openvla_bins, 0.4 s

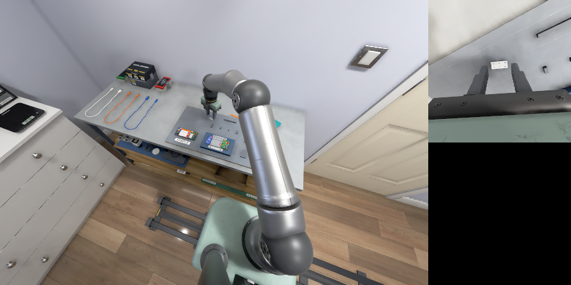R -17 -165 886, 0 53 85, 76 55 -35, 40. Base. Camera 707, 0 -53 -85

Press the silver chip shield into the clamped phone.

127 129 130 127 128 127 92 128 128 128
